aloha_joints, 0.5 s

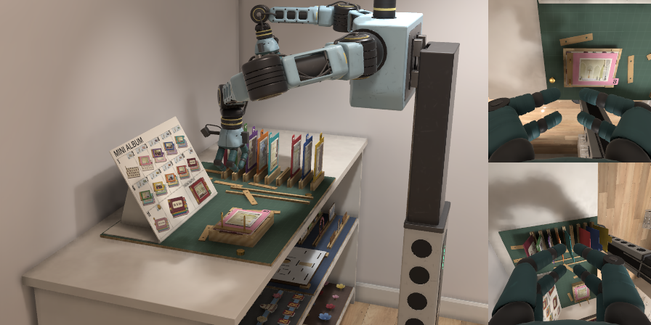R joints 97 54 -96 66 -83 102 19, 515 -401 1195, -20 2 -98, -97 11 21, 9, tips 19 -12 131, 19 13 131, -19 13 131, -19 -13 131. L joints 85 59 -108 114 -102 72 -32, 412 230 1041, -1 0 -100, 0 -100 0, 21, tips 19 19 109, 19 -18 109, -19 -18 109, -19 18 109. Torso joints 899. Base. Camera -271 1885 1669, 35 -88 -32, -93 -36 0
[1.486, 1.029, -1.879, 1.995, -1.775, 1.248, -0.565, 0.19, 0.019, 0.019, 0.109, 0.019, -0.018, 0.109, -0.019, -0.018, 0.109, -0.019, 0.018, 0.109, 1.688, 0.940, -1.678, 1.154, -1.441, 1.781, 0.332, 0.08, 0.019, -0.012, 0.131, 0.019, 0.013, 0.131, -0.019, 0.013, 0.131, -0.019, -0.013, 0.131, 0.899, 0.000, 0.000, 0.000]

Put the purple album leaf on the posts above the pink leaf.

[1.381, 0.977, -1.912, 1.906, -1.854, 1.139, -0.554, 0.19, 0.019, 0.019, 0.109, 0.019, -0.018, 0.109, -0.019, -0.018, 0.109, -0.019, 0.018, 0.109, 1.493, 0.730, -1.698, 1.029, -1.464, 1.575, 0.325, 0.08, 0.019, -0.012, 0.131, 0.019, 0.012, 0.131, -0.019, 0.012, 0.131, -0.019, -0.013, 0.131, 0.899, 0.000, 0.000, 0.000]
